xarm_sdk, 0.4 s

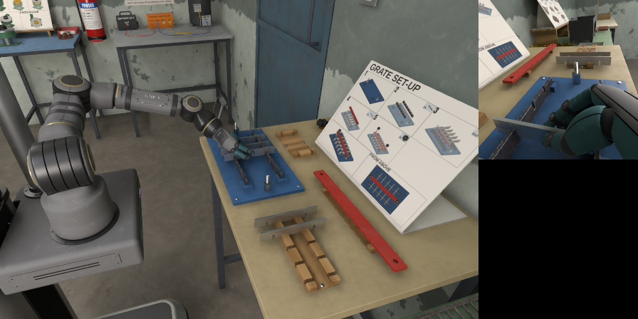R 506 148 898, 77 -1 -64, -5 -100 -4, 0, tips 13 32 105, 20 45 106, 5 46 105. Base. Camera 260 -593 1408, 23 79 -57, 96 -28 -1
arm.set_servo_cartesian([506.3, 148.4, 898.1, -176.4, -50.2, -5.5])
arm.set_gripper_position(3)
arm.move_thumb(12.6, 32.5, 104.7)
arm.move_index(20.1, 44.9, 105.6)
arm.move_middle(4.8, 45.8, 104.6)
base.move(0.0, 0.0, 0.0)

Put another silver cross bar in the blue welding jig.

arm.set_servo_cartesian([505.5, 148.0, 888.9, -176.4, -50.2, -5.5])
arm.set_gripper_position(0)
arm.move_thumb(14.6, 45.0, 100.2)
arm.move_index(18.8, 38.7, 103.1)
arm.move_middle(4.5, 40.2, 101.9)
